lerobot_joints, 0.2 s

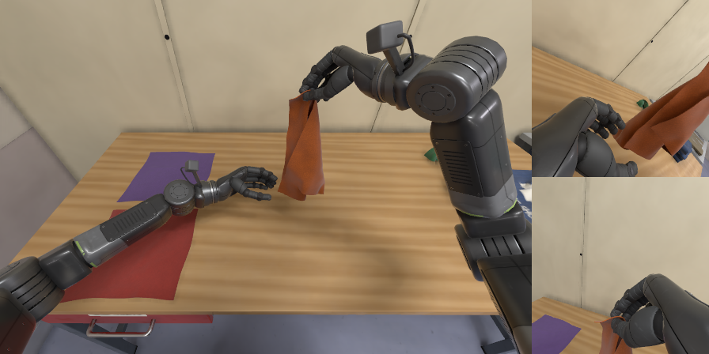R joints 63 30 -26 119 47 -78 58, 514 -80 1217, 35 62 -71, 89 2 46, 0, tips 15 43 123, 21 55 126, 4 54 125, -13 49 122, -27 51 109. L joints 49 37 -62 91 128 -23 11, 507 -8 969, -24 -96 -17, -97 24 0, 48, tips 14 -15 124, 21 -78 126, 4 -78 125, -13 -79 122, -28 -81 109. Torso joints 301. Base. Head 0 41. Camera 94 0 1397, 73 0 -69, 0 -100 0
{"right_j1.pos": 63.2, "right_j2.pos": 30.1, "right_j3.pos": -25.6, "right_j4.pos": 118.8, "right_j5.pos": 47.1, "right_j6.pos": -78.2, "right_j7.pos": 57.8, "right_grip.pos": 0, "right_thumb_x.pos": 14.9, "right_thumb_y.pos": 43.4, "right_thumb_z.pos": 123.0, "right_index_x.pos": 21.4, "right_index_y.pos": 55.3, "right_index_z.pos": 125.5, "right_middle_x.pos": 3.7, "right_middle_y.pos": 53.6, "right_middle_z.pos": 124.6, "right_ring_x.pos": -12.6, "right_ring_y.pos": 49.2, "right_ring_z.pos": 121.6, "right_little_x.pos": -27.5, "right_little_y.pos": 51.0, "right_little_z.pos": 109.3, "left_j1.pos": 49.3, "left_j2.pos": 37.3, "left_j3.pos": -62.0, "left_j4.pos": 90.5, "left_j5.pos": 128.1, "left_j6.pos": -22.6, "left_j7.pos": 11.5, "left_grip.pos": 50, "left_thumb_x.pos": 14.4, "left_thumb_y.pos": -15.1, "left_thumb_z.pos": 124.4, "left_index_x.pos": 21.0, "left_index_y.pos": -78.0, "left_index_z.pos": 125.8, "left_middle_x.pos": 3.9, "left_middle_y.pos": -78.1, "left_middle_z.pos": 125.4, "left_ring_x.pos": -12.7, "left_ring_y.pos": -78.6, "left_ring_z.pos": 121.7, "left_little_x.pos": -27.6, "left_little_y.pos": -80.5, "left_little_z.pos": 109.2, "t1.pos": 301.0, "forward.pos": 0.0, "left.pos": 0.0, "turn_left.pos": 0.0, "pan.pos": 0.1, "tilt.pos": 41.3}

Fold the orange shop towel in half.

{"right_j1.pos": 63.2, "right_j2.pos": 30.1, "right_j3.pos": -25.6, "right_j4.pos": 118.8, "right_j5.pos": 47.1, "right_j6.pos": -78.2, "right_j7.pos": 57.8, "right_grip.pos": 0, "right_thumb_x.pos": 15.8, "right_thumb_y.pos": 47.9, "right_thumb_z.pos": 121.6, "right_index_x.pos": 20.8, "right_index_y.pos": 49.7, "right_index_z.pos": 123.5, "right_middle_x.pos": 3.8, "right_middle_y.pos": 52.3, "right_middle_z.pos": 124.0, "right_ring_x.pos": -12.6, "right_ring_y.pos": 49.1, "right_ring_z.pos": 121.6, "right_little_x.pos": -27.4, "right_little_y.pos": 50.9, "right_little_z.pos": 109.4, "left_j1.pos": 49.3, "left_j2.pos": 37.3, "left_j3.pos": -62.0, "left_j4.pos": 90.5, "left_j5.pos": 128.1, "left_j6.pos": -22.6, "left_j7.pos": 11.5, "left_grip.pos": 50, "left_thumb_x.pos": 14.6, "left_thumb_y.pos": -14.9, "left_thumb_z.pos": 124.4, "left_index_x.pos": 21.0, "left_index_y.pos": -78.2, "left_index_z.pos": 125.8, "left_middle_x.pos": 3.9, "left_middle_y.pos": -78.2, "left_middle_z.pos": 125.4, "left_ring_x.pos": -12.6, "left_ring_y.pos": -78.8, "left_ring_z.pos": 121.7, "left_little_x.pos": -27.6, "left_little_y.pos": -80.7, "left_little_z.pos": 109.2, "t1.pos": 301.0, "forward.pos": 0.1, "left.pos": 0.1, "turn_left.pos": 0.0, "pan.pos": 0.1, "tilt.pos": 41.3}
